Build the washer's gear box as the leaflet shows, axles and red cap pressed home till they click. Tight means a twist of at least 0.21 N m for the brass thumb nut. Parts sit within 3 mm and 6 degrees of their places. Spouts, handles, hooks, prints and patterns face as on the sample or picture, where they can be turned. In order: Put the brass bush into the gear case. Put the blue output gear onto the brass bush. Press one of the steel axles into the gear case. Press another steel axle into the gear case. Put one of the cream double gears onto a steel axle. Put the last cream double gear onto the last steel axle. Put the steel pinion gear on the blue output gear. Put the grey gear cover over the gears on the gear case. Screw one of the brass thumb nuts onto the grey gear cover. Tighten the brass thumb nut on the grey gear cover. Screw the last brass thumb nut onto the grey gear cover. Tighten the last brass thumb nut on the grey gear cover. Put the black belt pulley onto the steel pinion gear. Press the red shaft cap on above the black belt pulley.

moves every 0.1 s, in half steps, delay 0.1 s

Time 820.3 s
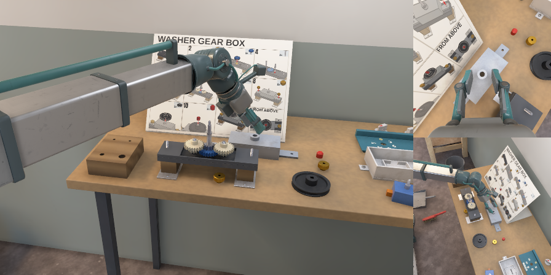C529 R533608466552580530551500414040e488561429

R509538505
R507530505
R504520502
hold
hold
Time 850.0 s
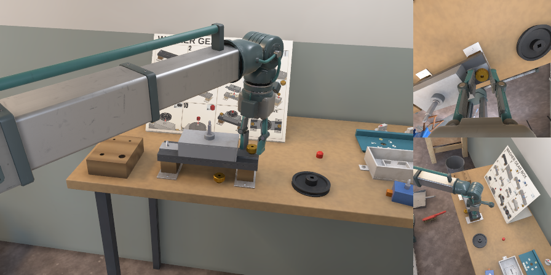C529 R529606437500600500585500447033e511551419

R500500500500454500500
R500500500500410500500
R500500500500376500500
R500500500500360500500
R500500500500352500500
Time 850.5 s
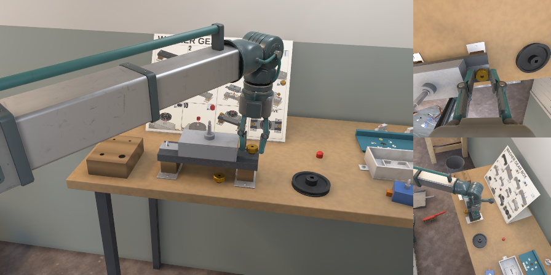C529 R529606437500600500598500482032e511551419

R500500500500350500500
R500500500500350500500
R500500500500350500500
R500500500500348500500
R500500500500348500500
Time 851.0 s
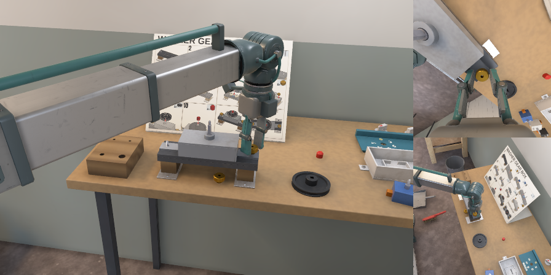C529 R529606437500600500567500575032e511551419

R500500500500348500500
R500500500500350500500
R500500500500350500500
R500500500500350500500
R500500500500348500500
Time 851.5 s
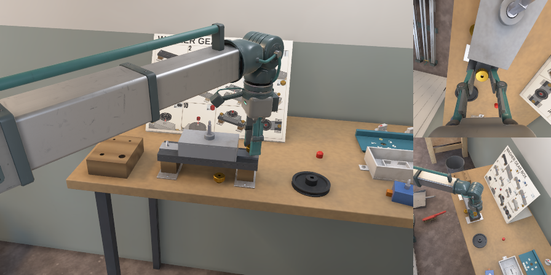C529 R529606437500600500470500595032e511551419

R500500500500348500500
R500500500500348500500
R500500500500350500500
R500500500500350500500
R500500500502350499500
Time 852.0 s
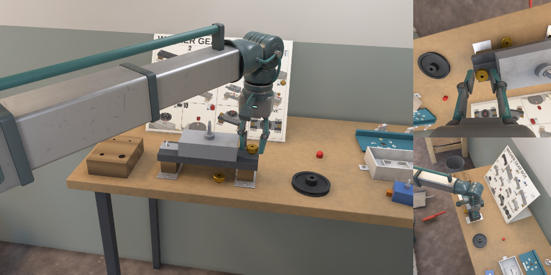C529 R529606437500600500403500522032e511551419

R500500500502350499500
R500500500500348500500
R500500500500348500500
R500500500500348500500
R500500500500350500500
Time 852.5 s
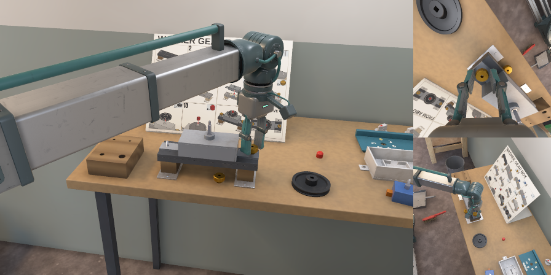C529 R529606437500600500431500428032e511551419

R500500500500350500500
R500500500500350500500
R500500500500356500500
R500500500500394500500
hold
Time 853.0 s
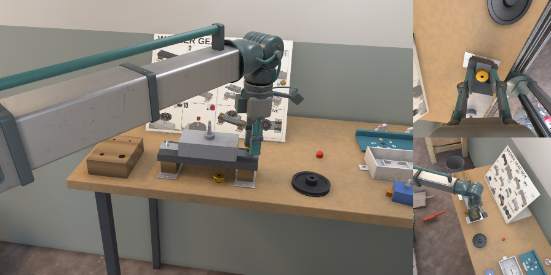C529 R529606437500600500526500403032e511551419

hold
R500500500500492500467
hold
hold
hold
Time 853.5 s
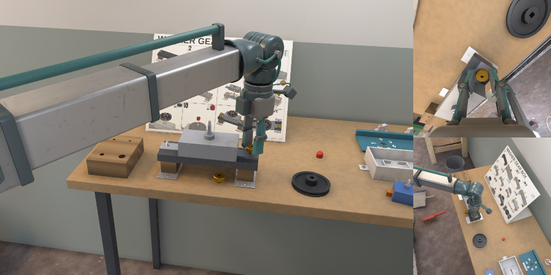C529 R529606437500600500550500414027e511551419

hold
hold
hold
hold
R500500500500546500500
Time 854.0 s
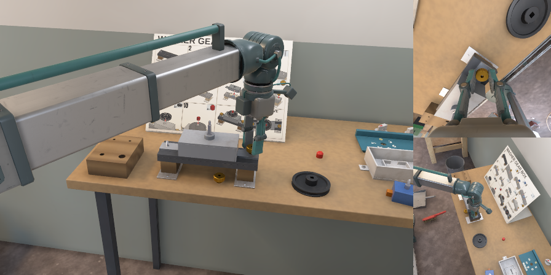C529 R529606437500600500550500414026e511551419

R500500500500592500500
R500500500500628500500
R500500500500642500500
R500500500500648500500
R500500500500650500500
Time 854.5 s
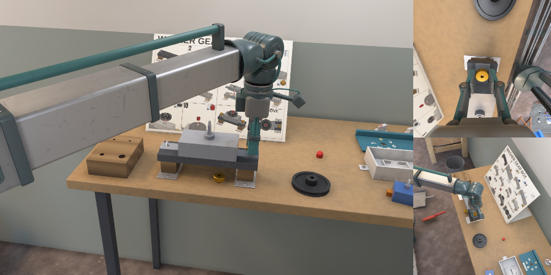C529 R529606437500600500485500401026e511551419

R500500500500650500500
R500500500500650500500
R500500500500650500500
R500500500500652500500
R500500500500652500500
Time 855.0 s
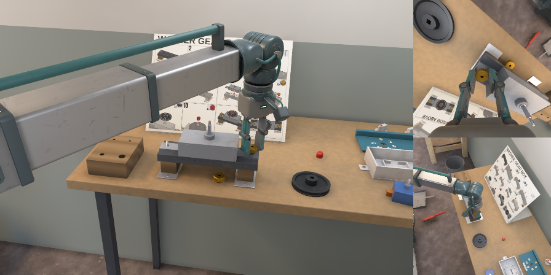C529 R529607437500600500408500461026e511551419

R500500500500652500500
R500500500500650500500
R500500500500650500500
R500500500500650500500
R500500500500650500500
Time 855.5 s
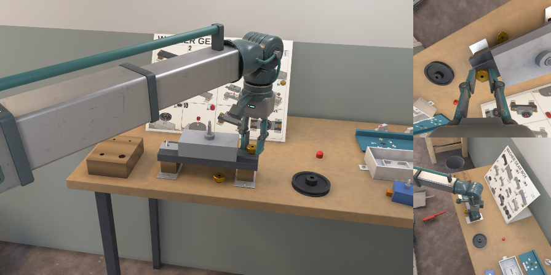C529 R529607437500600500420500560026e511551419

R500500500501652502500
R500500500501652502500
R500500500501652502500
R500500500501650502500
R500500500501650502500
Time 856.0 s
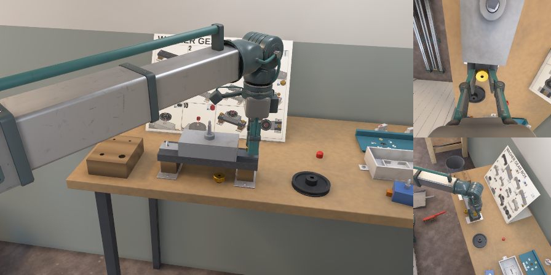C529 R529607437500600500510500599026e511551419

R500500500500650500500
R500500500500652500500
R500500500500652500500
R500500500500652500500
R500500500500650500500
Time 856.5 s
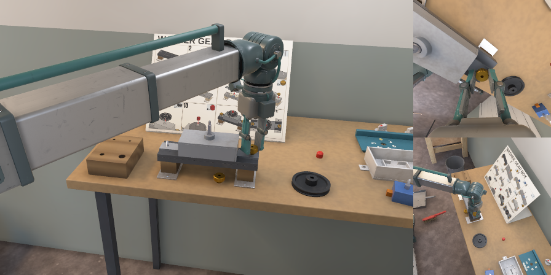C529 R529607437500600500591500542026e511551419

R500500500500650500500
R500500500500642500500
R500500500500606500500
hold
hold
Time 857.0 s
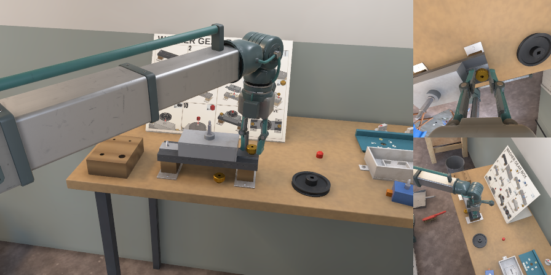C529 R529607437500600500589500454026e511551419

hold
hold
hold
R500500500500500500510
R500500500500500500506
hold
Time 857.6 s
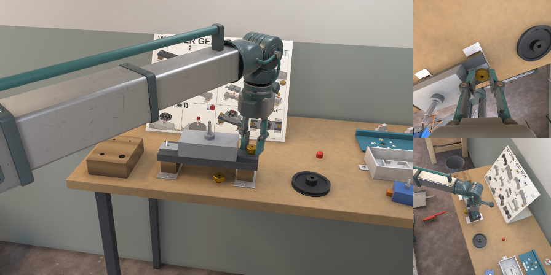C529 R529607437500600500585500448026e511551419

hold
R500500500500494500500
R500500500500454500500
R500500500500410500500
R500500500500376500500
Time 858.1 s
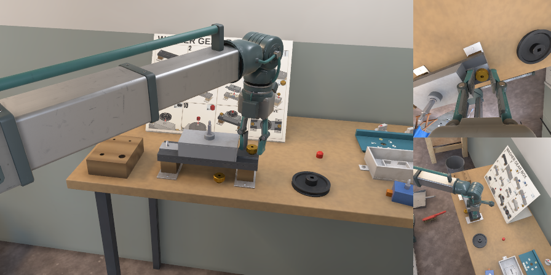C529 R529607437500600500591500459032e511551419

R500500500500360500500
R500500500500352500500
R500500500500350500500
R500500500500350500500
R500500500500350500500
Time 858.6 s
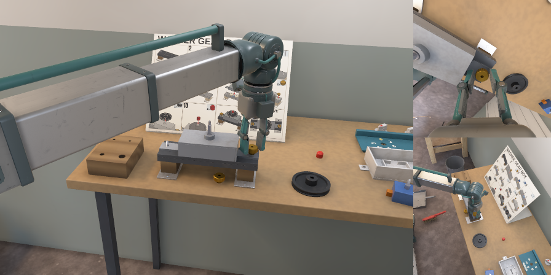C529 R529607437500600500586500551032e511551419

R500500500500350500500
R500500500500350500500
R500500500500350500500
R500500500500348500500
R500500500500348500500
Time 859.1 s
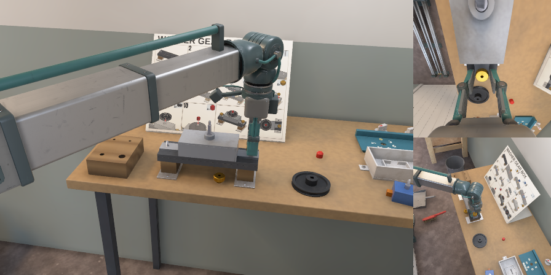C529 R529607437500600500500500600032e511551419

R500500500500348500500
R500500500500350500500
R500500500500350500500
R500500500500350500500
R500500500500350500500
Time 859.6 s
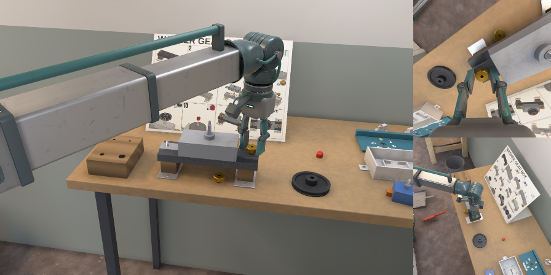C529 R529607437500600500414500551032e511551419

R500500500502350499500
R500500500502348499500
R500500500502348499500
R500500500500350500500
R500500500500350500500
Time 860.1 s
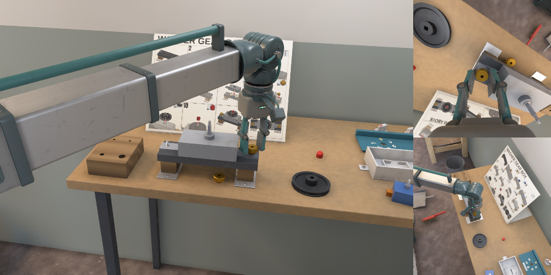C529 R529607437500600501412500452032e511551419

R500500500500350500500
R500500500500350500500
R500500500502350499500
R500500500502348499500
R500500500502356499500
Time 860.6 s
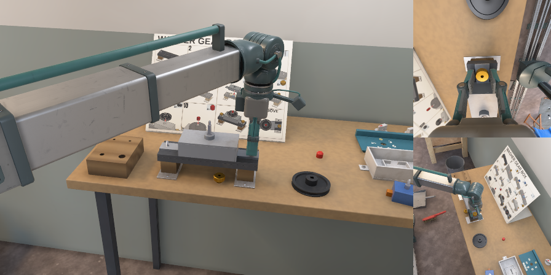C529 R529607437500600500496500400032e511551419

R500500500500394500500
hold
R500500500500474500500
R499500498500492500468
hold
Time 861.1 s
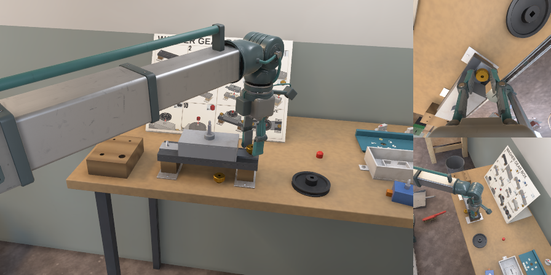C529 R529607437500600500550500413032e511551419

hold
R500500500
hold
hold
hold
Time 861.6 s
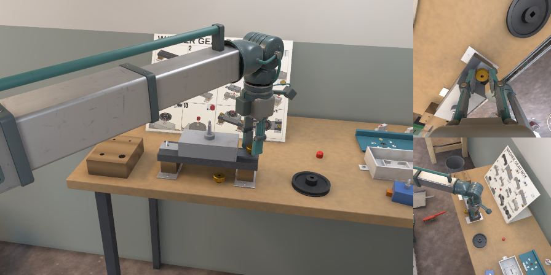C529 R529607437500600500550500414026e511551419

hold
R500500500500546500500
R500500500500592500500
R500500500500628500500
R500500500500642500500
R500500500500648500500
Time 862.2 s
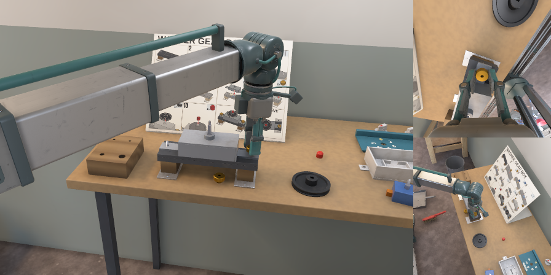C529 R529607437500600500515501401026e511551419

R500500500498650501500
R500500500498650501500
R500500500498650501500
R500500500498650501500
R500500500498650501500
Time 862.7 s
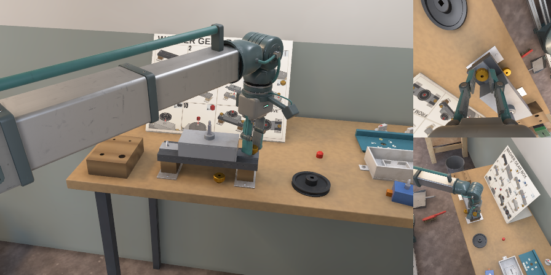C529 R529607437500600500424500435026e511551419

R499500498500652503500
R499500498500652503500
R499500498500652503500
R499500498501650502500
R499500498501650502500
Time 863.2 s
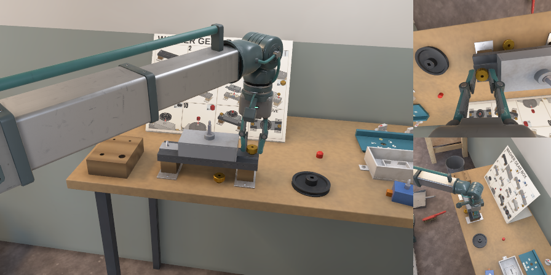C529 R529607437500600500405500533026e511551419

R499500498501650502500
R499500498501652502500
R499500498501652502500
R499500498501652502500
R499500498501650502500
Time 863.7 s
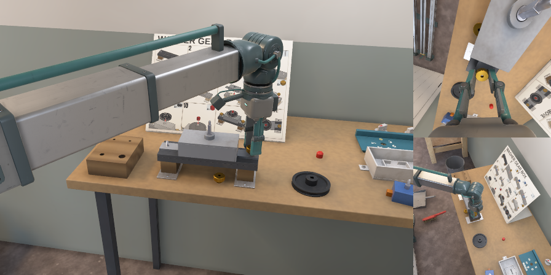C529 R529607437500600500480500598026e511551419

R499500498501650502500
R497500500501650502500
R497500500501652502500
R498500501500652500500
R498500501500652500500
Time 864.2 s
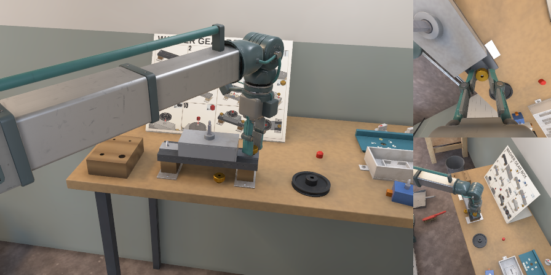C529 R529607437500600500574500568026e511551419

R498500501500650500500
R500500500500650500500
R500500500500642500500
R500500500500606500500
hold
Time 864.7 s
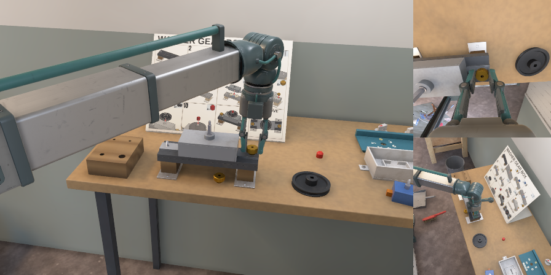C529 R529607437500600500596500472026e511551419

hold
hold
hold
hold
R500500500500500500510
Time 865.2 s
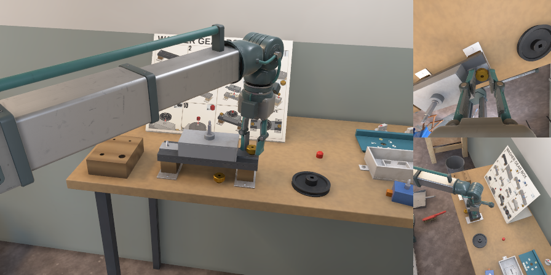C529 R529607437500600500585500448026e511551419

R500500500500500500506
hold
hold
R500500500500492500500
R500500500500454500500
R500500500500410500500
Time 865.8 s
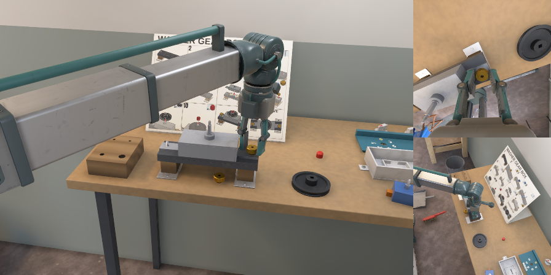C529 R529607437500600500586500449032e511551419

R500500500500376500500
R500500500500360500500
R500500500502354499500
R500500500502350499500
R500500500500350500500
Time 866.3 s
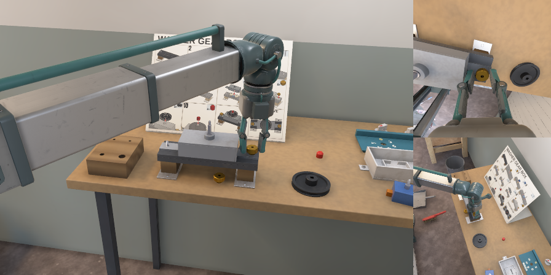C529 R529607437500600500597500522032e511551419

R500500500500350500500
R500500500500350500500
R500500500500350500500
R500500500500350500500
R500500500500356500500
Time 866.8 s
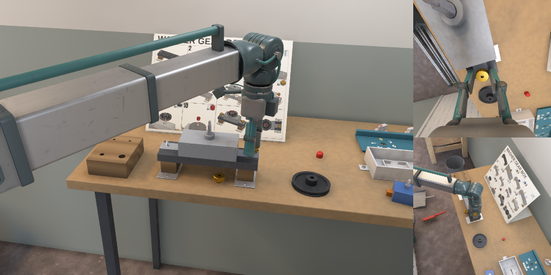C529 R529607437500600500531500595032e511551419

R500500500500394500500
hold
R500500500500474500500
R500500500500492500468
hold
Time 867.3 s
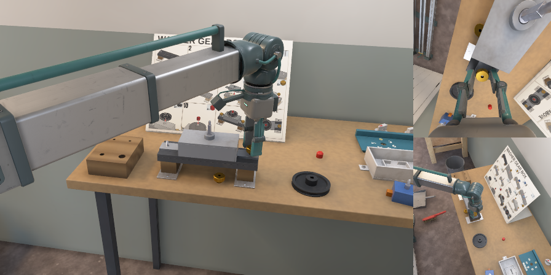C529 R529607437500600500466500594032e511551419

hold
hold
hold
hold
hold
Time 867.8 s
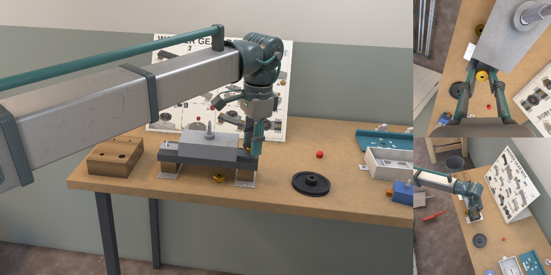C529 R529607437500600500465500594027e511551419

hold
R500500500500540500500
R500500500500582500500
R500500500500614500500
R500500500500628500500
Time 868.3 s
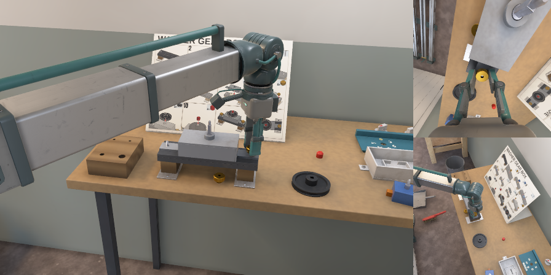C529 R529607437500600500481500598027e511551419

R500500500500632500500
R500500500500634500500
R500500500500636500500
R500500500500636500500
R500500500500636500500
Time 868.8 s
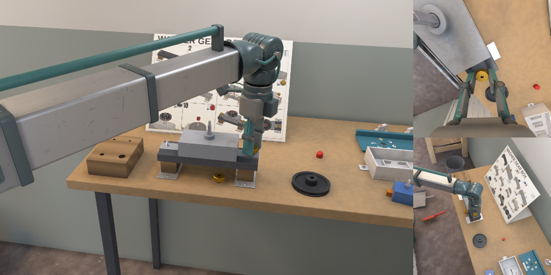C529 R529607437500600500565500576027e511551419

R500500500500632500500
R500500500500614500500
R499500498501592502500
R499500498501576502500
R499500498501566502500
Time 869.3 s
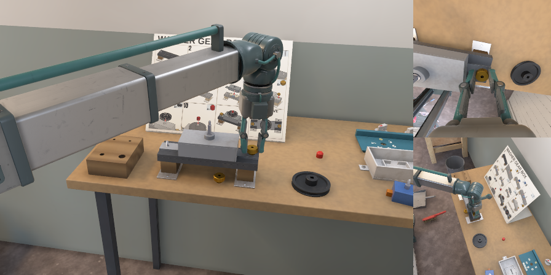C529 R529607437500600500600500503027e511551419

R499500498498548501500
hold
R500500500500488500500
hold
hold
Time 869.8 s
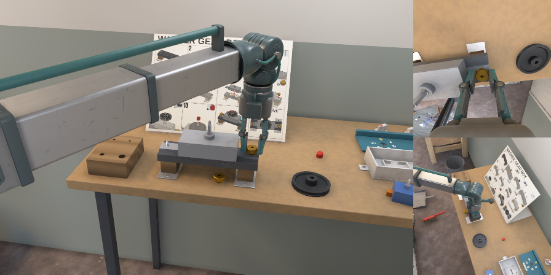C529 R529607437500600500597500476027e511551419

hold
hold
R498500501500510500500
R498500501500522500500
R498500501500524500500
